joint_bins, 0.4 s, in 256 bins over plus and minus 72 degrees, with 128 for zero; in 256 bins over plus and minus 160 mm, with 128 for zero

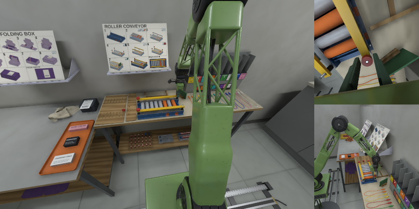R joints 9 29 115 0 36 90, 731 -105 76, 0 0 -100, 99 -15 0, 34. Torso joints 553. Base. Camera 23 182 627, 74 -11 -66, -15 -99 0

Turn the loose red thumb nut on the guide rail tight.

128 128 128 128 128 66 84 128 128 128 128
